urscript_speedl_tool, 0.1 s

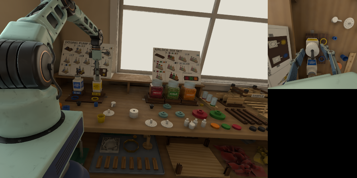R -249 263 930, 0 100 -1, 31 -1 -95, 69. Base. Camera 1289, 3 35 94, 100 -8 0

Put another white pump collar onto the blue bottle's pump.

speedl(in_tool([0.000, 0.001, -0.133, 0.00, 0.00, 0.00]), a=5)
rq_move(128)
set_base([0.000, 0.000, 0.00])
